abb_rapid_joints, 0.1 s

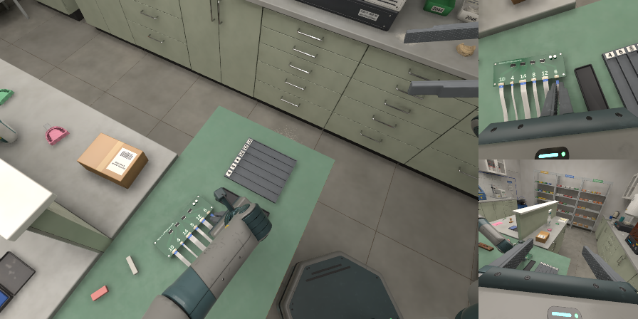R joints 51 11 -30 142 -130 88 23, 501 76 491, 47 84 -29, 88 -48 2, 128. L joints 23 76 -64 125 24 -70 -80, 438 494 23, 37 28 -89, 59 -81 -1, 6. Torso joints 863. Camera 216 501 816, 45 -15 -88, -27 -96 3
T_ROB_R: MoveAbsJ [50.9,11.0,-30.3,141.7,-130.5,87.9,23.0], vmax, fine, tool0;
T_ROB_R: g_MoveTo 128.0;
T_ROB_L: MoveAbsJ [23.0,75.8,-63.7,125.1,24.3,-70.0,-80.1], vmax, fine, tool0;
T_ROB_L: g_MoveTo 6.0;
Set_torso [863.4];

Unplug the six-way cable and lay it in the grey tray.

T_ROB_R: MoveAbsJ [50.8,10.9,-30.4,141.6,-130.5,87.9,22.9], vmax, fine, tool0;
T_ROB_L: MoveAbsJ [23.2,76.8,-63.4,127.4,24.8,-71.3,-79.5], vmax, fine, tool0;
T_ROB_L: g_MoveTo 0.0;
